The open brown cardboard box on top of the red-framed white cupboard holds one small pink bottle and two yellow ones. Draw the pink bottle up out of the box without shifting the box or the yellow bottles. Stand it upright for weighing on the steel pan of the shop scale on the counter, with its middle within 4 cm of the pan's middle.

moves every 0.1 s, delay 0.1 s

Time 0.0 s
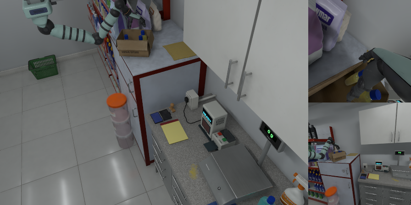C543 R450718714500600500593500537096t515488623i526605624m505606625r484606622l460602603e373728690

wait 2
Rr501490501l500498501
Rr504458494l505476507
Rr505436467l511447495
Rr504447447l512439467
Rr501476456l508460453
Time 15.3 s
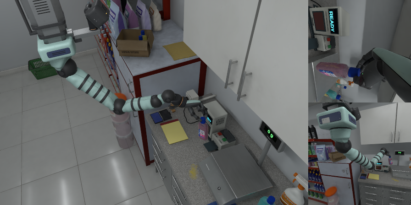C543 R555753486552558437577500563021t516528624i522566625m505564625r488543556l472540551e431751516

Rt501526491m500488495 B532448499
B530450499
B529453499
B527457499
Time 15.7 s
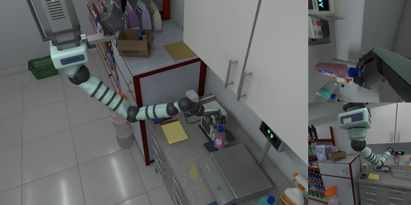C543 R576753468552558437578500563021t515528624i522566625m505564625r488543556l472540551e452751499

B525460499
B522464499
B520468499
B517472500
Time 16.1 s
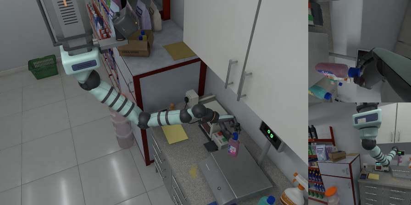C543 R593753454551558436578500563021t515528624i522566625m505564625r488543556l472540551e472751483

B515476500
B512481499
B509485499
B506490500
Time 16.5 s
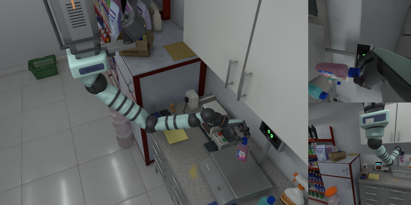C543 R601753448551558436578500563021t515528624i522566625m505564625r488543556l472540551e479751478

B504494500
hold
hold
hold
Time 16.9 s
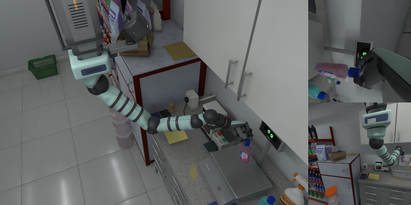C543 R603753446551558436578500563021t515528624i522566625m505564625r488543556l472540551e482751475

hold
hold
R504510502502500500500t504526491i499485495
R507522503504500501500
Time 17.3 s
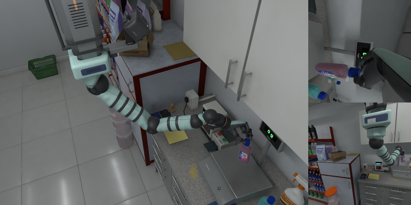C543 R603755447551559437578499562021t514528624i522566625m505564625r488543556l472540551e481751476

R509532504505500501500
R509537504506500501500
R506538503506500501500
R504534501506500500500
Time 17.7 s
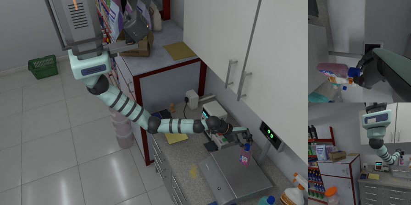C543 R606769448550564442578496562021t516528624i522566625m505564625r488543556l472540551e482750475

R502527501505500500500
R501518500503500500500
R501509500
R500502500501499500500
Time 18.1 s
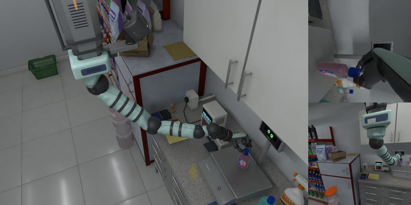C543 R607780449549568446578492562021t516528624i522566625m505564625r488543556l472540551e482750474

R500499500
hold
Rt502526491
hold
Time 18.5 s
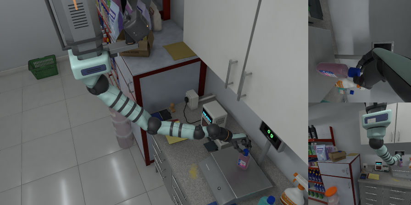C543 R607780449550568446578492562021t516528624i522566625m505564625r488543556l472540551e482750474

hold
R501503500
R501509500
R500512500
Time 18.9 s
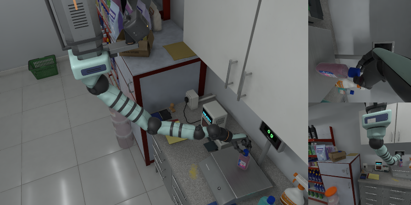C543 R607781449550568446578492562021t515528624i522566625m505564625r488543556l472540551e482750474

R499512500
R500509500
R500506500
hold
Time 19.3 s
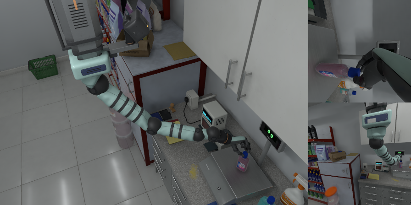C543 R607786449550568446578492562021t515528624i522566625m505564625r488543556l472540551e482750474

hold
Rt502525491m500489495
Rt501512497i500493498m500494498
R500498500t500499500i500501500m500499500
